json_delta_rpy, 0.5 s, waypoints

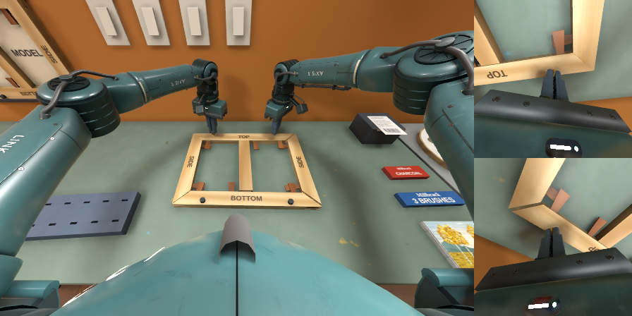R 603 -147 844, 1 0 -100, -73 69 -1, 3. L 604 93 845, 0 0 -100, 37 93 0, 3. Base. Head 0 47. Camera 108 0 1219, 68 0 -73, 0 -100 0

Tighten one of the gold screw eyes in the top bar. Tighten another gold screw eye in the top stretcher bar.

{"right": {"position": {"x": 1.0, "y": 0.0, "z": -1.0}, "rotation": {"roll": 0.0, "pitch": 0.0, "yaw": -0.5}, "grip": 0.00}, "left": {"position": {"x": 1.0, "y": 0.0, "z": -1.0}, "rotation": {"roll": 0.0, "pitch": 0.0, "yaw": -0.4}, "grip": 0.00}, "base": {"forward": -0.1, "left": 0.2, "turn_left": 0.0}}
